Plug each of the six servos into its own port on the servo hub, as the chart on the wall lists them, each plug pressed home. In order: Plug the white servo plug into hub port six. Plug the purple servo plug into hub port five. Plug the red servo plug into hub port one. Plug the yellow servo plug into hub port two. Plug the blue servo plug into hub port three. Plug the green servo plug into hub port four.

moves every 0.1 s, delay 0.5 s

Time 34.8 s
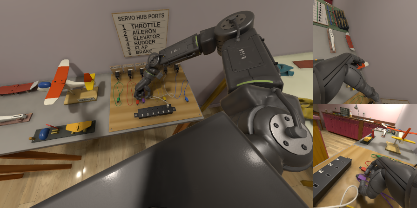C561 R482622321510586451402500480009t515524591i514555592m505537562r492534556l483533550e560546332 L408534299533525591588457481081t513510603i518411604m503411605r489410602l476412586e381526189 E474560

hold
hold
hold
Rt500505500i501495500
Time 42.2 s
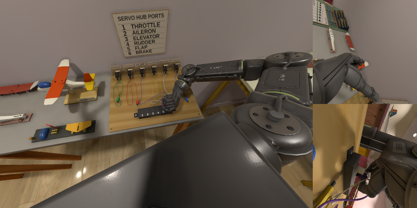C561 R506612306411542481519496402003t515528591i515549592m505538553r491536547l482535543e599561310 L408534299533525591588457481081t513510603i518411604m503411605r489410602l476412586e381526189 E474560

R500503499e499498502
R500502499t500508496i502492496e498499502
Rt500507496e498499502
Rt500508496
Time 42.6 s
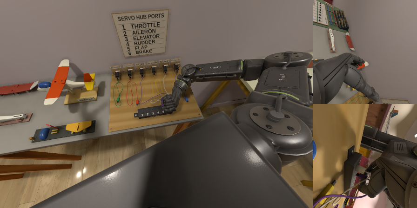C561 R505612306412543481520498402003t515528591i515549592m505538553r491536547l482535543e599561311 L408534299533525591588457481081t513510603i518411604m503411605r489410602l476412586e381526189 E474560

hold
Rt501509496i501491496
Rt500507496i500492496
R501501500499501499500t501511494i501488493
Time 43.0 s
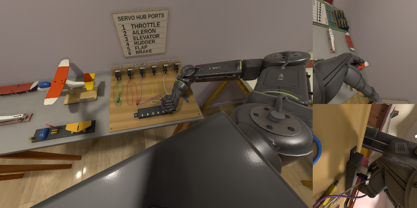C561 R505614306412543481520498402003t515528591i515549592m505538553r491536547l482535543e598561311 L408534299533525591588457481081t513510603i518411604m503411605r489410602l476412586e381526189 E474560

R501501500497502496500t502515492i502485491
R501502500496503492500t501511495i502489494
R501503501495503490500t502513494i502487493
R501505501495503491500t502515492i502485491
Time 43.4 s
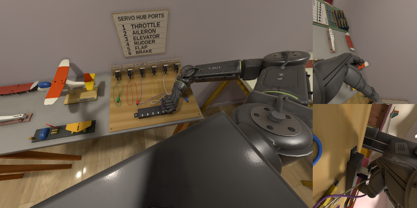C561 R505614306412543481520498402003t515528590i517549592m505538553r491536547l482535543e598561312 L408534299533525591588457481081t513510603i518411604m503411605r489410602l476412586e381526189 E474560

R501505501496502493500t503517490i503483489
R501506500t503519489i504481487
R501506500t505521487i505480485
R501506500t505521486i505479484
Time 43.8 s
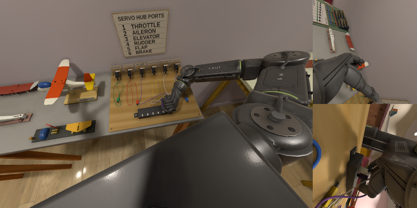C561 R505614306413546481519495402002t514528590i516549592m505538553r491536547l482535543e598560312 L408534299533525591588457481081t513510603i518411604m503411605r489410602l476412586e381526189 E474560

R501506500
R501505499
hold
R501504499
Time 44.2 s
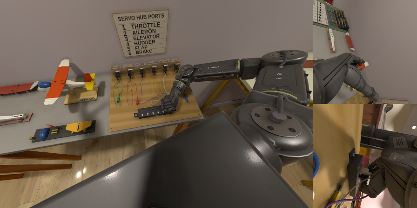C561 R506616307417552481515489402002t512529590i515549592m505538553r491536547l482535543e597561313 L408534299533525591588457481081t513510603i518411604m503411605r489410602l476412586e381526189 E474560

hold
hold
R501502499
R501500499t506520487
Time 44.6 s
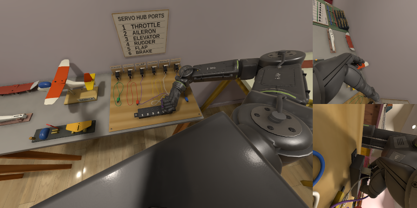C561 R506617307417553481515489402001t512530589i515549592m505538553r491536547l482535543e597561313 L408534299533525591588457481081t513510603i518411604m503411605r489410602l476412586e381526190 E474560

Rt505514493i503485490m500500502r500500501l500500501
Rt504501499i501498497m500500505r500499503l501498505
Rt503491502i499508499m500499509r500498507l501498504
Rt502489501i498510499m500499508r500499504l501499505
Rt501489501i498510500m500500506r500500502
Rt500496500i499504500m500500505r500500502l500500503
hold
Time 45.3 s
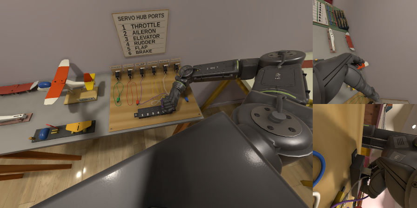C561 R506617307417553481515489402001t512530590i516550592m505538554r491536547l481535543e597561313 L408534299533525591588457481081t513510603i518411604m503411605r489410602l476412586e381526189 E474560

R501499499499501500500i500499500r500500502
R502497500497503497500
R504494500494507493500r500500501
R506488502491510489500m500501499
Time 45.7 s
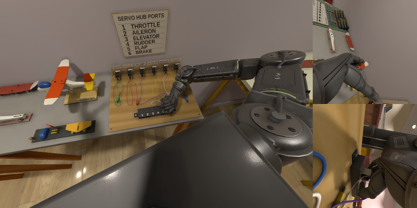C561 R506617307417553481515489402017t514519591i514560591m505537562r491534553l482533549e597561313 L408534299533525591588457481081t513510603i518411604m503411605r489410602l476412586e381526189 E474560

R506482503489513486500
R501478505488514484500m500500498
R494477507488515483500
R487479507488516483500
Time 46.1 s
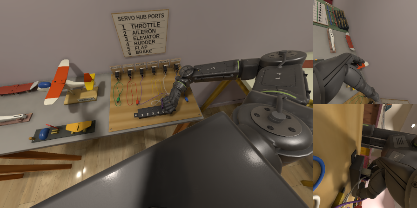C561 R506616307418553482513487402016t514519591i514559591m505536565r491534555l482533550e597561312 L408534299533525591588457481081t513510603i518411604m503411605r489410602l476412586e381526189 E474560

R482481507487516483500
R480483507487516484500
R478485507487515484500
R477487507488515484500e485490515
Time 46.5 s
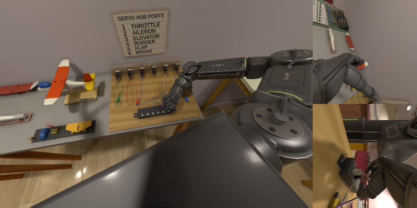C561 R507611308425564486496474403016t514519591i514559591m505537563r491534555l482533550e600558310 L408534299533525591588457481081t513510603i518411604m503411605r489410602l476412586e381526189 E474560

R476489507488515484500e483490516
R475491507488516483500
R474493507487516483500
R474495507487516483500
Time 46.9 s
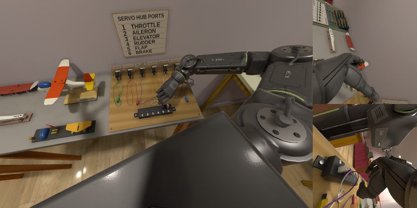C561 R502606311436576488474464411016t514519591i514559591m505537563r491534555l482533550e599556312 L408534299532525591588457481081t513510603i518411604m503411605r489410602l476412586e381526189 E474560

R474497507487516484500
R474500507488516484500
R474503507488516484500t500502500i500498500
R475507507488516484500t500504499i500497499m500500499l500500499
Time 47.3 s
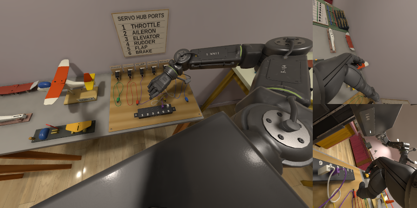C561 R494603314450585487452460422016t514519591i514559591m505537563r491534555l482533550e594553316 L408534299532525591588457481081t513510603i518411604m503411605r489410602l476412586e381525189 E474560

R477510507488516483500t500502500i500499500l501500500
R479514507488515483500t500503499i500497499l500500499
R482517506488515483500t500499500i500500501l501500500
R485520505488515484500t500499500
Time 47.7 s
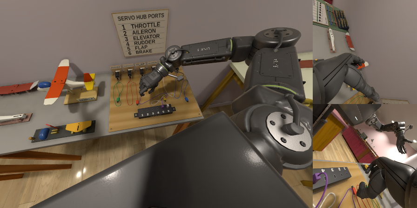C561 R486602316464591481432460439016t514519591i514559591m505537563r491534555l482533550e586550322 L408534299532525591588457481081t513510603i518411604m503411605r489410602l476412586e381525189 E474560

R488523504488516484500
R491525503488516484500
R494525502488516483500
R496523502488516483500
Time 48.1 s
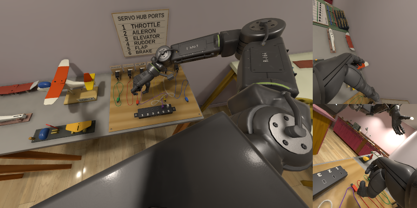C561 R479606318478594473415468457011t514523590i514556591m505536562r491534555l482533550e576547327 L408534299532525591588457481081t513510603i518411604m503411605r489410602l476412586e381525189 E474560

R498520501488515484500
R499515500490513486500
R500510500493510490500
R501505500496506494500
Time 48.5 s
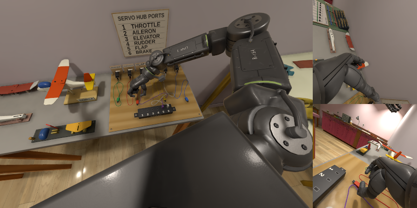C561 R475614319490592463405480477013t514521590i514557592m505536562r491534555l483533550e567546330 L408534299532525591588457481081t513510603i518411604m503411605r489410602l476412586e381525189 E474560

R501502499498503497500
hold
R501500499
hold
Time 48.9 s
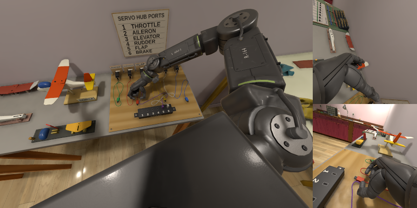C561 R475620320499588452400496494013t514521590i514557592m505536562r491534555l483533550e561545332 L408534299532525591588457481081t513510603i518411604m503411605r489410602l476412586e381526189 E474560

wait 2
R500502498
R498504496
R497507495
R498509495
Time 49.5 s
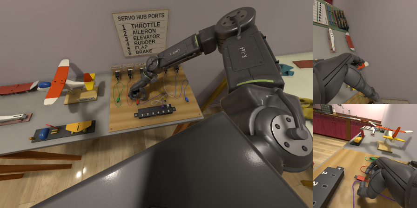C561 R475621319501586450400500498013t514521590i514557592m505536562r491534555l483533550e559544332 L408534299533525591588457481081t513510603i518411604m503411605r489410602l476412586e381526189 E474560

R499509496
R500507498t500502500i500497500
R500504499t501505500i501495500
Ri501495500
R501502499i500495500
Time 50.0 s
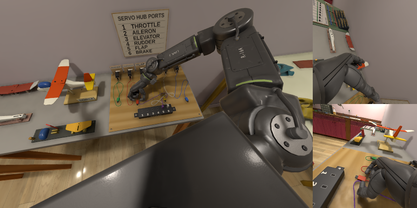C561 R474623319501586450400500498013t514521590i514557592m505536562r491534555l483533550e558545332 L408534299533525591588457481081t513510603i518411604m503411605r489410602l476412586e381526189 E474560

Ri500495500
Rt499502500i500495500
Rt499502500i500495500
Rt499503500i500501500
